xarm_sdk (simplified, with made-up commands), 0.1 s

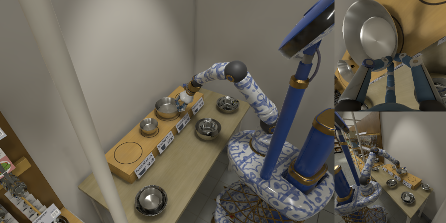R 579 185 146, 37 28 -89, -71 -52 -47, 7, tips 0 -3 144, 13 9 147, -12 9 147. Camera -367 872 1107, 65 -41 -65, -57 -82 -5
arm.set_servo_cartesian([579.3, 185.1, 146.2, -152.3, 0.3, -53.7])
arm.set_gripper_position(40)
arm.move_thumb(0.0, -3.3, 144.4)
arm.move_index(12.6, 8.9, 146.9)
arm.move_middle(-12.5, 8.8, 147.4)

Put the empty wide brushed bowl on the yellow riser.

arm.set_servo_cartesian([579.4, 185.2, 146.0, -152.0, 0.3, -53.7])
arm.set_gripper_position(30)
arm.move_thumb(0.0, 0.7, 141.9)
arm.move_index(12.1, 8.4, 147.0)
arm.move_middle(-12.0, 8.3, 147.4)
